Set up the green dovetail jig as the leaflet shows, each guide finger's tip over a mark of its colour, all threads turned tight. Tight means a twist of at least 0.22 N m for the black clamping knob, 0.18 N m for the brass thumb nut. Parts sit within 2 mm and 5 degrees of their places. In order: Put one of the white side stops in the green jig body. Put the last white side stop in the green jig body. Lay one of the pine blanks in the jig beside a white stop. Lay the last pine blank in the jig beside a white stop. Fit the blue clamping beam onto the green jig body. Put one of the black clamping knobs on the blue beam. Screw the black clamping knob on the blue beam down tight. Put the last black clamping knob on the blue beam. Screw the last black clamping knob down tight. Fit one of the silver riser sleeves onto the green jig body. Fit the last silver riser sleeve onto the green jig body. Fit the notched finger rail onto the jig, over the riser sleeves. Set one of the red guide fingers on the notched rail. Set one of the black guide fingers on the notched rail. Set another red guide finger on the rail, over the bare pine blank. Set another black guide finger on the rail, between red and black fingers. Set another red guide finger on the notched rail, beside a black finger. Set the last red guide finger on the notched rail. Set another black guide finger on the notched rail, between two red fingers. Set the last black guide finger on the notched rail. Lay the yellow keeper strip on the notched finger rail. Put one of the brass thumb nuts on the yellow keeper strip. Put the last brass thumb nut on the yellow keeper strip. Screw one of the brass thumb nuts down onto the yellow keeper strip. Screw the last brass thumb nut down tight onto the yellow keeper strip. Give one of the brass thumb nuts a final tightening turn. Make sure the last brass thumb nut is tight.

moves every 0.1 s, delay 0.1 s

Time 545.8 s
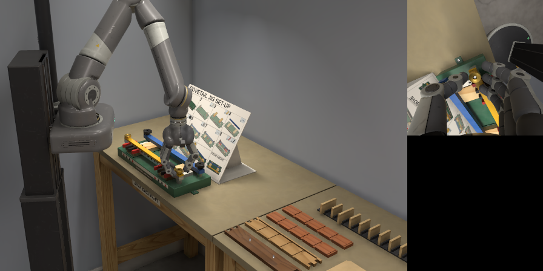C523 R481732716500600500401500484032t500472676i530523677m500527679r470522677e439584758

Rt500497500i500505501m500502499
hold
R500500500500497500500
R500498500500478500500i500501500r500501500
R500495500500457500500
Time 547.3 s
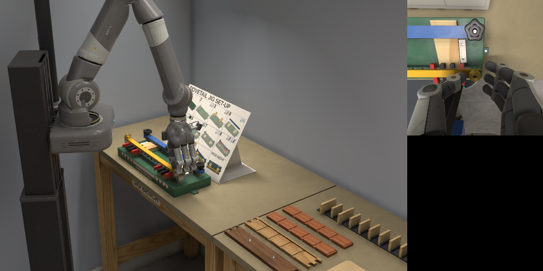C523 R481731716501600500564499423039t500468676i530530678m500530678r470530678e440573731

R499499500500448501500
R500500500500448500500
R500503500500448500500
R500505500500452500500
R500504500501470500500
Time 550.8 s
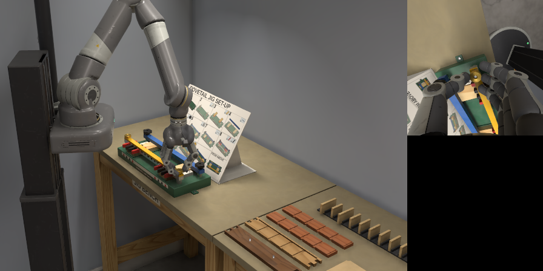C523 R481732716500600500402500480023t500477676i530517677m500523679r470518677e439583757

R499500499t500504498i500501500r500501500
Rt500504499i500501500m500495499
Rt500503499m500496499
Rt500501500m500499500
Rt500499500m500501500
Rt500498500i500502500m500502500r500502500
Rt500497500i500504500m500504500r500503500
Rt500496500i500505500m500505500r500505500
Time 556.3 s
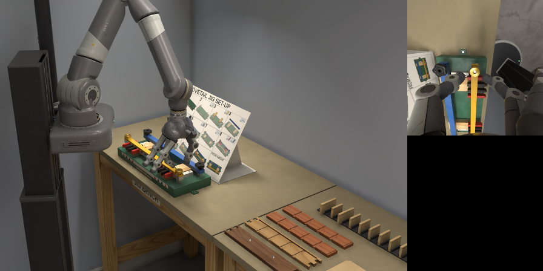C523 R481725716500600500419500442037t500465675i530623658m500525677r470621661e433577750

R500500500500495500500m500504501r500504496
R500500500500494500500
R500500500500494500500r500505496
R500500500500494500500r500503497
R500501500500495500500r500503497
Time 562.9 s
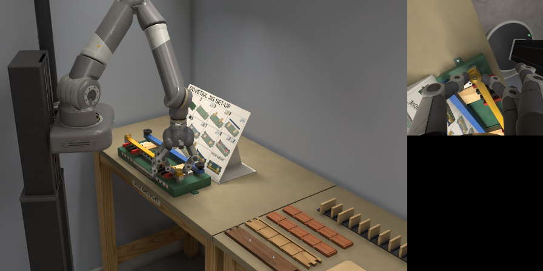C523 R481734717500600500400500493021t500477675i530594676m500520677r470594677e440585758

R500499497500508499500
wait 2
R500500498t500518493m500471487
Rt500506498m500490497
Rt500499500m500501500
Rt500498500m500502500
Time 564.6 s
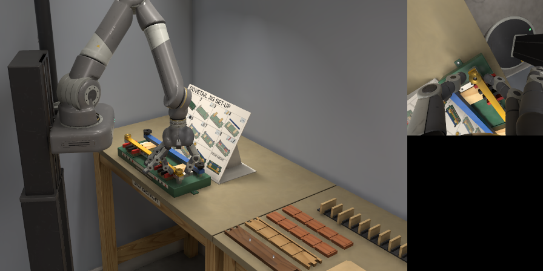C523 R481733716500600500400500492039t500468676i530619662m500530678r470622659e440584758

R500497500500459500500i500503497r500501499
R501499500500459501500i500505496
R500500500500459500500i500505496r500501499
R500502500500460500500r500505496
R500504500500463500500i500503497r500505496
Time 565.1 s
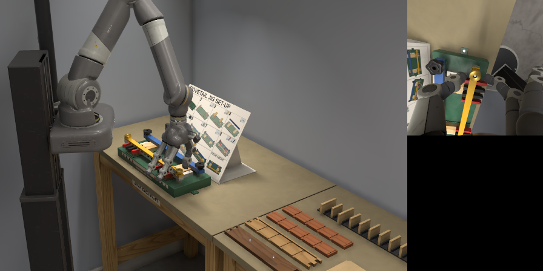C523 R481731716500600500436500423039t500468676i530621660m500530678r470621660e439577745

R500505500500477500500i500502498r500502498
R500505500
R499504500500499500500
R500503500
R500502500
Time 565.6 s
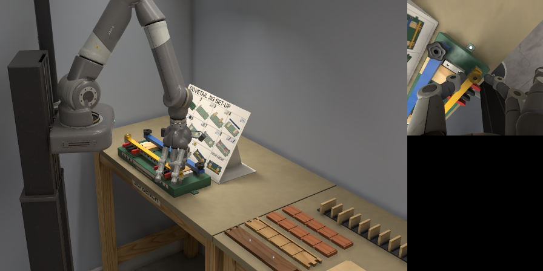C523 R481733716500600500468500405039t500468676i530624657m500530678r470623658e442577741

hold
hold
Rt500504500m500496500r500502498
Rm500495500
Rt500505500
Rt500504500m500495500
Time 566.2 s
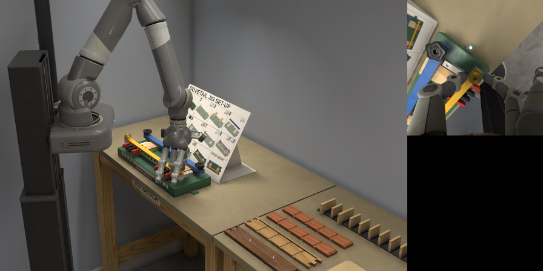C523 R481734716500600500468500405034t500470676i530624657m500527678r470622659e442577741

Rt500504500m500495500
Rt500504500m500495500
Rt500501500m500501500
Rt500508497i500497502m500487495r500501499
Rt500517493i500493506m500472488r500497502
Rt500524489i500493506m500463481r500494505
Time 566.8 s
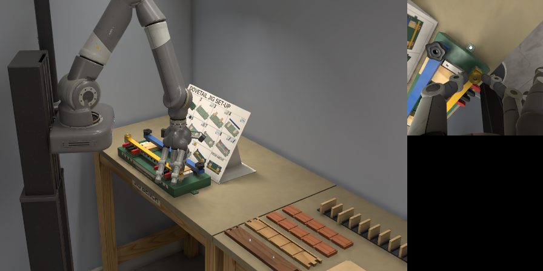C523 R481734716500600500468500405024t500475676i530624658m500523678r470622660e442577741

R500500500500502500500i500492506m500464482r500493506
R500499500500509500500t500524490i500492506r500494504
R500499500500517500500i500492506r500495503
R500499500500520500500i500492505r500495503
R500499500500521500500i500492505r500493504
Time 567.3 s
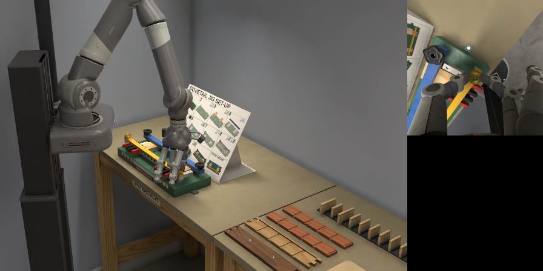C523 R481734716500600500455500411021t500476675i530612667m500520677r470610669e442578743

R500499499500521500500i500492505r500492504
R500500500500521500500i500492505r500493504
R501500499500521499500i500494503r500494503
R502499498500521499500i500497501r500494503
R502500497500521500500
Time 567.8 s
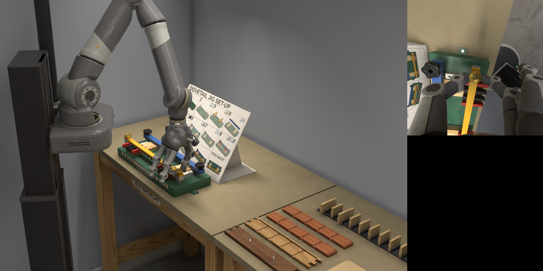C523 R481734717500600500424500435021t500477675i530600675m500520677r470600674e441580748

R502500496500521500500i500497501r500496501
R502499496500521500500
R502499495500521499500
R502500496499521499500
R501500495499522500500
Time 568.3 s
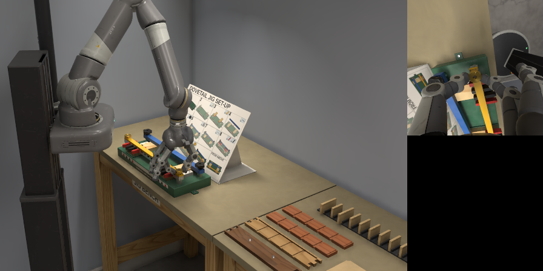C523 R481734717500600501405500469020t500477675i530596676m500520677r470594676e441583754

R501499494499522500500
R501500494500520500500
R500500495500512500500
hold
hold
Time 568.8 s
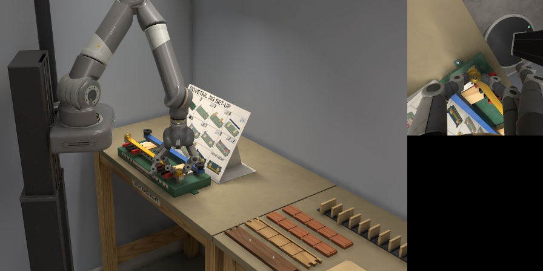C523 R481734717499600500400499503021t500477675i530596676m500521677r470594676e440586760

Rt500517493i500499500m500472487
Rt500506498m500490497
Rt500499500i500501500m500501500
Rt500498500i500501500m500502500
R500501497500501499500t500497500m500503500
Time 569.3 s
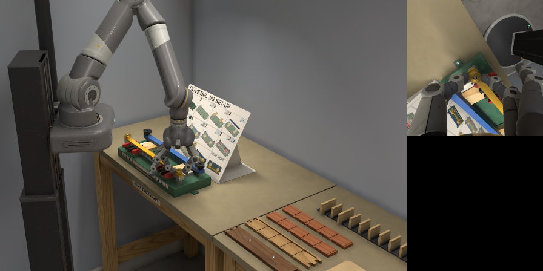C523 R481734716499600500400499504024t500475675i530596676m500522678r470594676e440586760

Rt500497500m500504500
Rt500494500i500514492m500507500r500514493
Ri500517490r500520489
Ri500516490m500503500
Ri500514490r500514490
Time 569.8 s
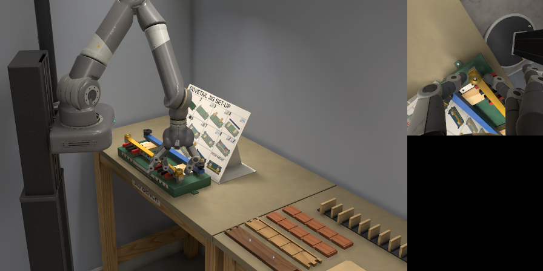C523 R481734716500600500400500504038t500469675i530609668m500530678r470609668e440586759

R499498500i500511492r500511492
R499490501500497500500i500509493r500509493
R498484504500491500500r500506496
R496486509500478500500
R494491514500466500500
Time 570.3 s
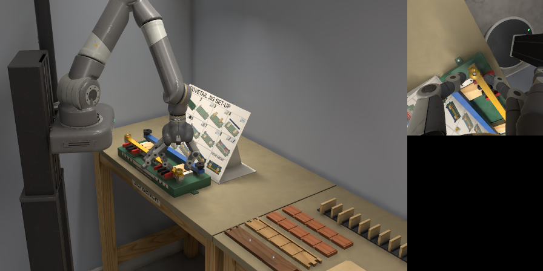C523 R480729717500600500400500493039t500468675i530623658m500530678r470624658e436583758

R493495518500459500500i500501499
R492498519500456500500
R491500519500455500500
R491500519500454500500
R492499520500455500500
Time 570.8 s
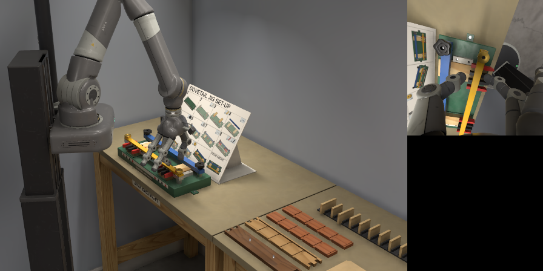C523 R476728727500600500438500422039t500468675i530624657m500530678r470624657e429575749

R492499520500455500500
R492500520500454500500
R492500520500454501500
R492499519500455501500
R491499519501455500500
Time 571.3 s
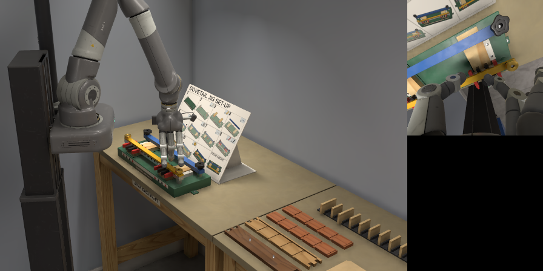C523 R471727738500600499523499403039t500468675i530624657m500530678r470624657e426571743

R491499519501455500500
R490499518500455500500
R490500518500455500500
R489500518500455501500
R488499517500454501500
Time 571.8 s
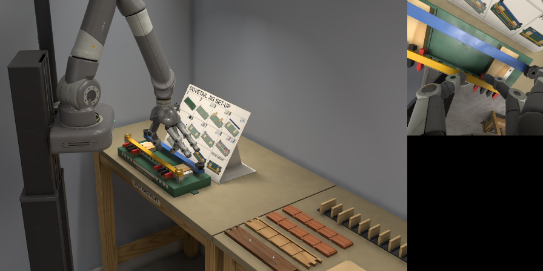C523 R466727749500600500590499457039t500468675i530624657m500530678r470624657e424569739

R488499517501455500500
R487499517501455500500
R488500516500455501500
R488500516500455501500
R488500517500455500500
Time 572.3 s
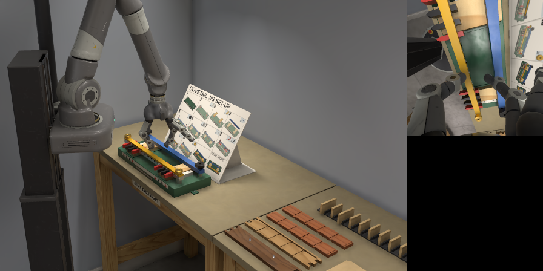C523 R459727758500600500590500544039t500468675i530624657m500530678r470624657e424568737

R488499517500454500500
R488499516500455500500
R488500516501455501500
R487500517500455501500e501500502
R487499516500455500500e499500503
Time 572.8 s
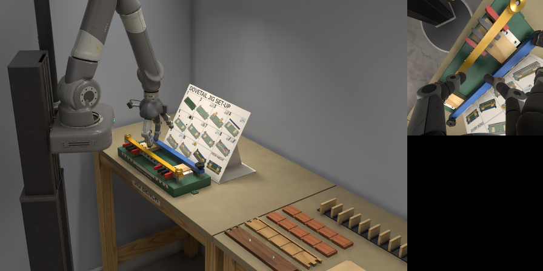C523 R452727768500600500522500598039t500468675i530624657m500530678r470624657e424568736

R486499516500454500500e501500501
R486500515500454500500e503501500
R486500514500455501500e503501501
R485499514500455501500
R484499514501455500500
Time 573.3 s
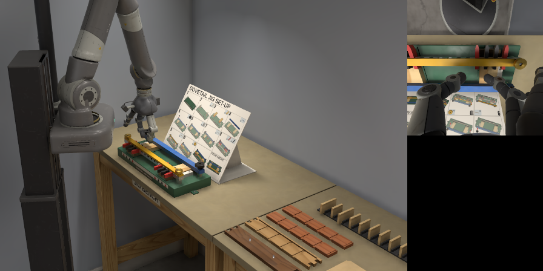C523 R444726776500600499438501578039t500468675i530624657m500530678r470624657e424568738

R484500514501455500500
R484500514500454501500
R484500514500454501500
R484500514500455500500
R484499514500455500500
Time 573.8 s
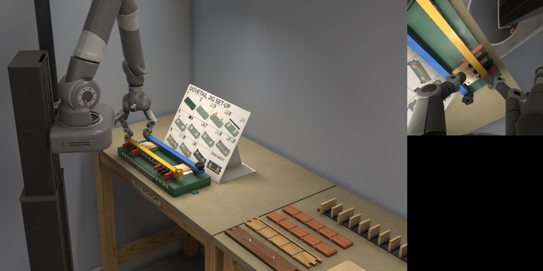C523 R435726784500600500400500500039t500468675i530624657m500530678r470624657e427569739

R483499514500455500500
R485500513501456500500
R486500513500458501500
R487501511500464501500e506505507
R489503509500470500500e503504507
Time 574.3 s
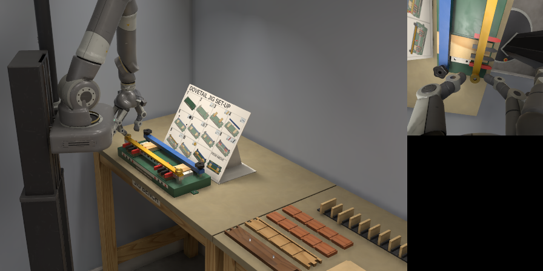C523 R426726792500600500434500425039t500468675i530624657m500530678r470624657e431572741

R491506506500479500500
R496508504501488500500
R499506502501494500500
hold
hold
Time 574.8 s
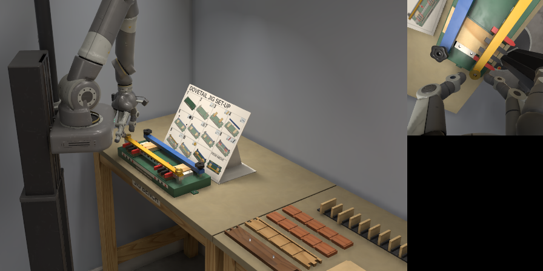C523 R423729794500600500459500409039t500468675i530624657m500530678r470624657e434575745

hold
R500504500
R500509500
R500509500
R501507500
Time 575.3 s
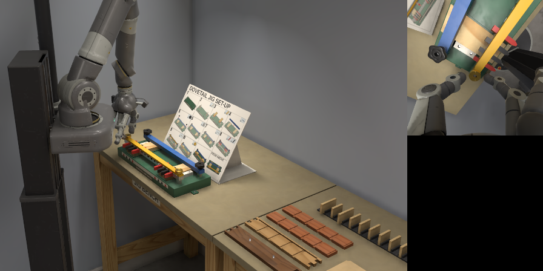C523 R423731794500600500459500409039t500468675i530624657m500530678r470624657e434576747

R500505500
R500504500
R500503500
hold
hold
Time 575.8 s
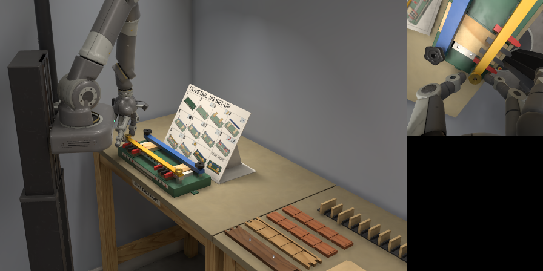C523 R423734794500600500459500409039t500468675i530624657m500530678r470624657e435577750

hold
Rt500504500m500496500
hold
Rm500496500
Rt500503500m500496500
Rt500503501m500496501
Rt500503501m500496501
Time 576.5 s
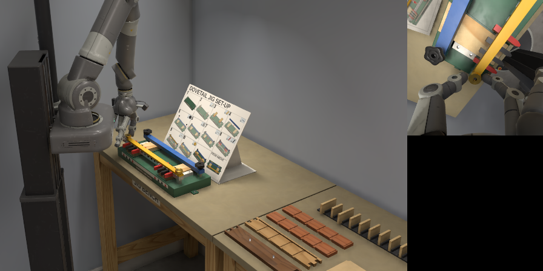C523 R423734794500600500459500409030t500472675i530624657m500525678r470624657e435577750

Rt500504501m500495500
Rt500505500m500499499
Rt500504498m500492497
Rt500513495i500494505m500477491r500494505
Rt500522490i500493506m500464483r500493506
Rt500524489i500492506m500461480r500492506
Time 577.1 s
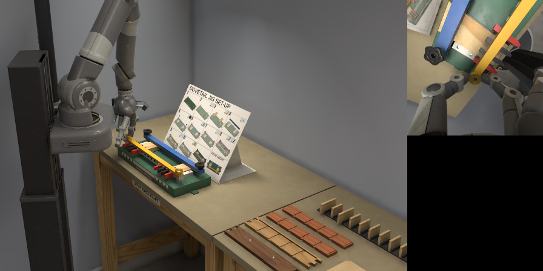C523 R423734794500600500459500409022t500476676i530622659m500521678r470621660e435577750

R500499500500505500500t500525489i500492506r500492506
R500499500500513500500i500492506r500492506
R500499500500517500500i500492505r500492505
R500499500500519500500t500524490i500492505r500492505
R500499500500519500500i500492505r500492505
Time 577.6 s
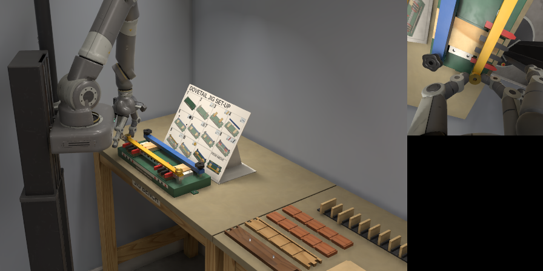C523 R423734794500600500441500419021t500476675i530609668m500520678r470609669e434577750

R500499500500519500500i500492505r500492505
R500499500500519500500i500492504r500492505
R500499499500519500500i500493504r500494503
R500499499500519500500i500494503r500497501
R500499499500519500500
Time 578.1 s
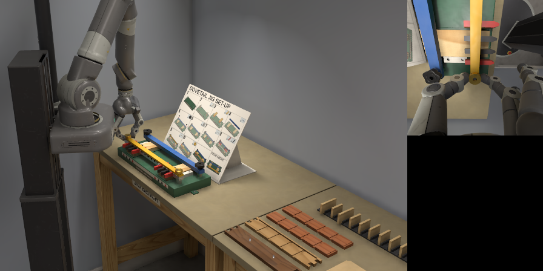C523 R423734794500600500416500446021t500476675i530598675m500520678r470598675e431576751

R500499499500518499500m500462481r500498501
R500499499500518499500
R500499500500519500500
R500499499500519500500
R500499499500519500500
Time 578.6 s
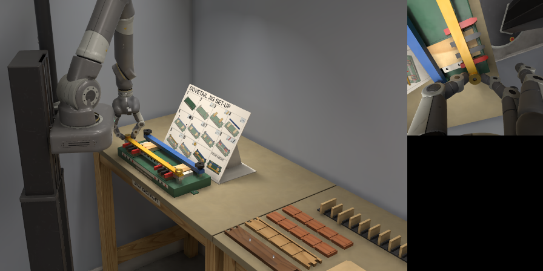C523 R423734794500600500402500480021t500476675i530595676m500520678r470596676e428576752

R500499499500519500500
R500499499500514500500
R500499499500506500500
hold
hold
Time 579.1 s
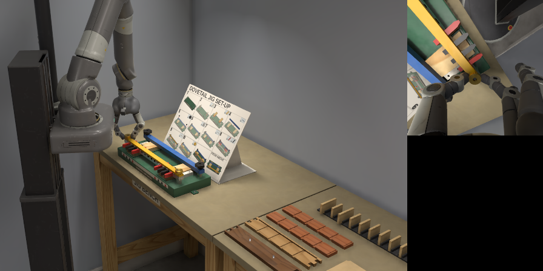C523 R423734794500600500400500504021t500476675i530595676m500520678r470595676e426575753

Rt500513495m500480492
Rt500501500m500499500
Rt500498500m500501500
Rt500497500m500502500
Rt500497500m500503500
Rt500493500i500508496m500507500r500508496
Rt500493500i500517491r500517490
Rt500496500i500517490r500521487
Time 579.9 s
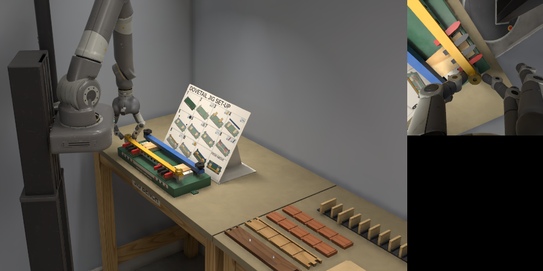C523 R423734794500600500400500504034t500470676i530599674m500527678r470600674e425575753

Rt500499500i500516489r500516489
Ri500513490r500513490
R500497500500488500500i500511492
R500492500500467500500r500505495e504496491
R500491500500454500500i500503497r500503498
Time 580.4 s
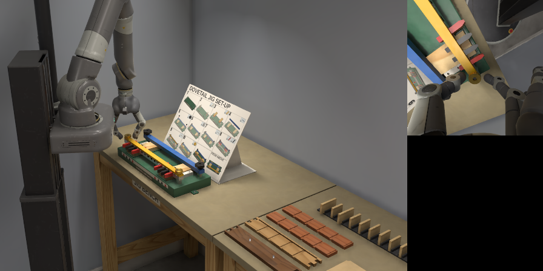C523 R423733794500600500401500489039t500467676i530623658m500530679r470622659e426575752

R500494500500450500500
R500499500500449500500i500502498
R500503500500449500500i500505496
R500505500501462500500
R500505500501483500500i500502498
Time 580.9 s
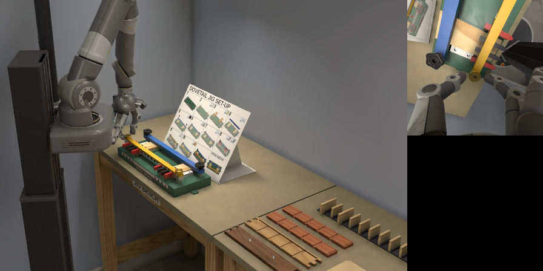C523 R423732794500600500451500413039t500467676i530624658m500530679r470625657e433576748

R500505500500496500500
R500504500
R500502500
hold
hold
R500500500t500505500m500494499
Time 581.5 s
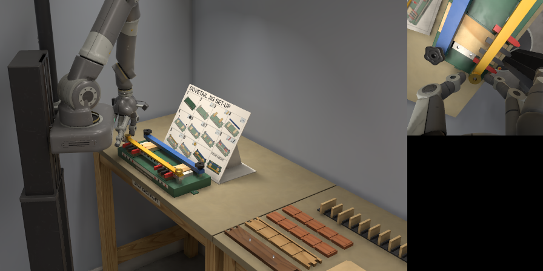C523 R423734794500600500459500409039t500467676i530625657m500530679r470625657e435577749

hold
Rt500505500m500494500
Rt500505500m500495500
Rt500505500m500496500
Rt500504500m500495500
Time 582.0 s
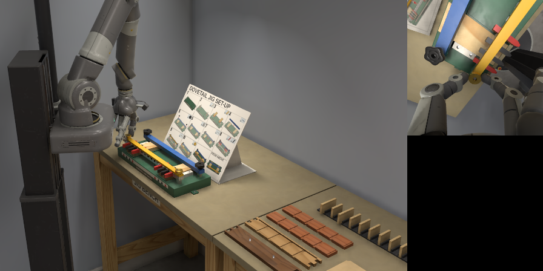C523 R423734794500600500459500409026t500474676i530625657m500523678r470625657e435577750

Rt500504499i500499501m500493498
Rt500513495i500494505m500479491r500495504
Rt500522491i500493506m500466483r500493506
Rt500524489i500492506m500463481r500493506
R500500500500504500500t500524490i500492506r500492506
R500499500500512500500i500492506r500492506
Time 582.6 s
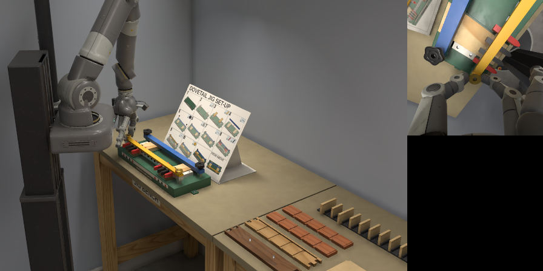C523 R423734794500600500458500409021t500476675i530617663m500520677r470618663e435577750

R500499500500518500500i500492505r500492506
R500500500500519500500i500492505r500492505
R500499500500519500500i500492505r500492505
R500499500500519500500i500492505r500494504
R500499500500519500500i500492505r500494503
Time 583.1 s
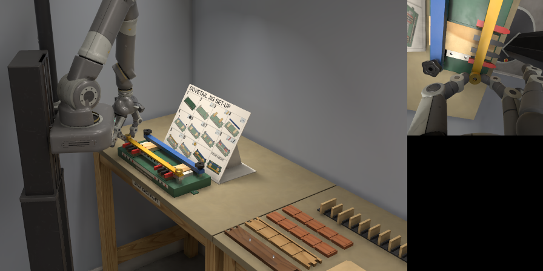C523 R423734794500600500430500429021t500476675i530605671m500520677r470605671e433577751

R500499500500519500500
R500499500500519500500
R500499499500519500500i500499500r500496502
R500499499500519499500
R500499500500519499500
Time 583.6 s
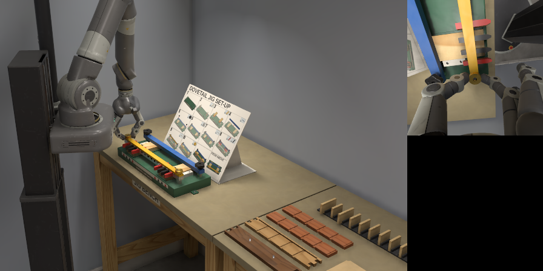C523 R423734794500600500409500459021t500477675i530598675m500521677r470599675e430576752

R500499500500519500500i500498501r500498501
R500499499500519500500
R500499499500519500500
R500499499500519500500e491498502
R500499499500515500500
